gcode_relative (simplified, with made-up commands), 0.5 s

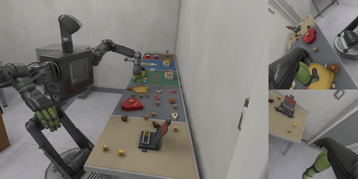R 287 -422 203, 0 -1 -100, 100 -1 0, 96, tips 15 -12 123, 21 106 124, 4 106 125, -13 107 122, -28 104 102. L 259 477 82, 1 0 -100, -39 92 0, 12, tips 18 -28 107, 17 -65 107, 6 -43 74, -10 -40 66, -21 -39 59. Base. Camera 862 -843 611, -39 84 -38, 90 43 3

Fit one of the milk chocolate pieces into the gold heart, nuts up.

T2 G91 G1 X10.5 Y-25.6 Z-0.2 A0.1 B0.2 C-30.8 S12.1
